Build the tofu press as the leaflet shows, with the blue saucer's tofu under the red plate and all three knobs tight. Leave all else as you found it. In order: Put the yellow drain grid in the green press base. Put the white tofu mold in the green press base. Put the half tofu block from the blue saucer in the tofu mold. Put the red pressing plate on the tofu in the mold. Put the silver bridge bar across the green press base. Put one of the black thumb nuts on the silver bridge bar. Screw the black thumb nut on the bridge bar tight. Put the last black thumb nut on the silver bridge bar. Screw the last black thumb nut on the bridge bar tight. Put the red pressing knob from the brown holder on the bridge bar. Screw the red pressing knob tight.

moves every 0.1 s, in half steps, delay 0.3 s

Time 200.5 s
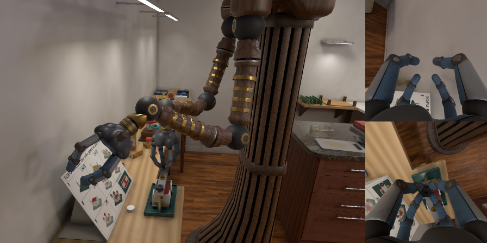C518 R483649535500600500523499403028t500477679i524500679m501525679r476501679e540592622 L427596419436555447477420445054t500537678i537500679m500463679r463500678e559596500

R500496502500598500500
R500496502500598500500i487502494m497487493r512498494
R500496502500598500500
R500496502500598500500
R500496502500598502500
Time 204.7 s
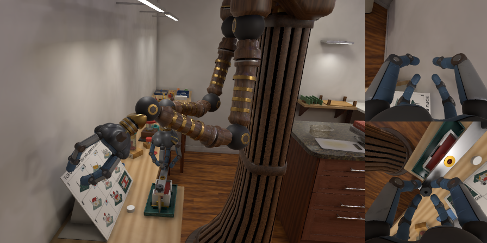C518 R483649535500600500400500500042t500469679i531500679m500531679r469500679e544592619 L427596419436555447476420445054t500537678i537500679m500463679r463500678e559596500

R502498502500404500500
R502498502500402500500
R502498500500402500500
R502498500500402500500
R502500502500402500500e490498498
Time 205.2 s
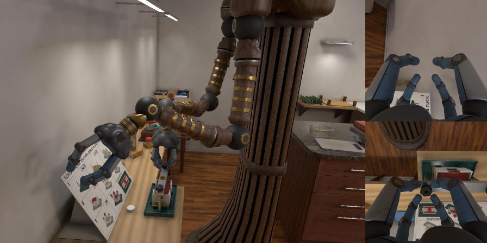C518 R483649535500600500440500420042t500469679i531500679m500531679r469500679e541592621 L427596419436555447477420445054t500537678i537500679m500463679r463500678e559596500

R502500504500402500500
R504498502500404500500
R502496502500404500500
R502498502500402500500
R504500502500402500500
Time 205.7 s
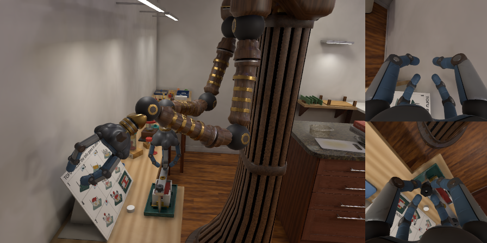C518 R483649535500600500529500404042t500469679i531500679m500531679r469500679e539592622 L427596419436555447476420445054t500537678i537500679m500463679r463500678e559596500

R504500502500402500500
R502498502500402500500
R502498502500404500500
R502498504500422500500
R502498502498460500500
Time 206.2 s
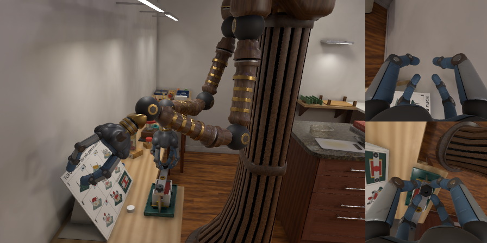C518 R483649535500600500594500466042t500469679i531500679m500531679r469500679e535591624 L427596419436555447476420445054t500537678i537500679m500463679r463500678e559596500

R502498502
hold
hold
Rt500506499i495500500m500496500r504500500
Ri489500500m500490500r510500500
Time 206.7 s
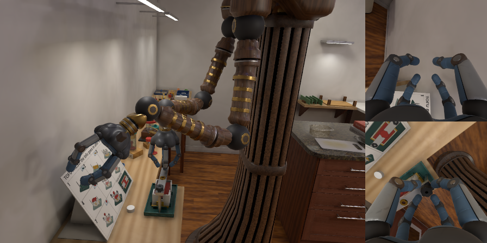C518 R483649535500600500599500511042t500469679i531500679m500531679r469500679e534591625 L427596419436555447477420445054t500537678i537500679m500463679r463500678e559596500

Rt500505500i495500500m500490500r511500500
Rt500504500i497500499m500495500r505500500
Rt500501500i496500499r502500499
Rt500503498i490500496m500493496r507500496
Rt500505497i488500495m500490495r510500495
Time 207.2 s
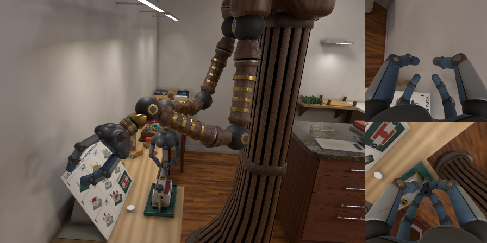C518 R483649535500600500599500510031t500475679i526500680m500525680r475500680e534591625 L427596419436555447477420445054t500537678i537500679m500463679r463500678e559596500

Rm500489495
R502498502500518502500i488500495m500489495r510501495
R502498502500556500500t500505497i488500494
R502498502500586500500t500506497i487501494m500488494r512500494
R502498502500598500500t500507496i486502493m499487493r513499493
R502498502500598500500r513499494
R502498502500598500500
